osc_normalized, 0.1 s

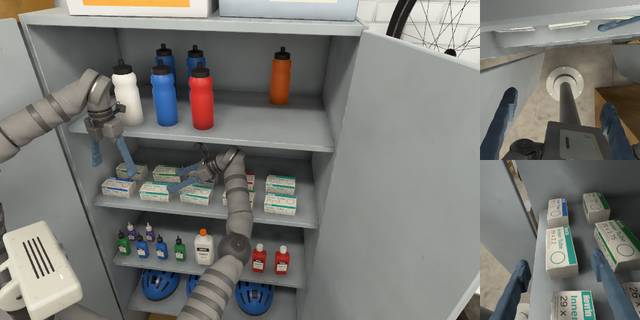R 622 70 84, -24 84 -48, 96 27 -1, 92. L 425 143 248, 0 0 -100, 0 -100 0, 124. Camera -138 -512 772, 78 33 -54, 39 -92 1

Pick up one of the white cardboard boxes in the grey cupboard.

[-0.003, 0.009, -0.010, 0.000, 0.000, 0.000, -0.48, 0.000, 0.000, 0.000, 0.000, 0.000, 0.000, -1.00]
